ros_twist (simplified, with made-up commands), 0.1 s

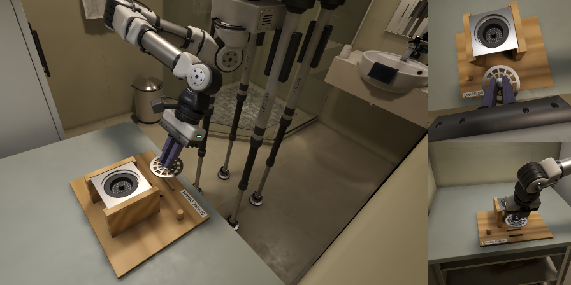R 658 205 923, 46 -1 -89, -4 -100 0, 13. Camera 927 562 1358, -61 -48 -63, -70 71 13

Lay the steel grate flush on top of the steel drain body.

twist: {linear: {x: 0.142, y: -0.008, z: 0.051}, angular: {x: 0.00, y: 0.00, z: 0.00}}
gripper: {position: 0.007}
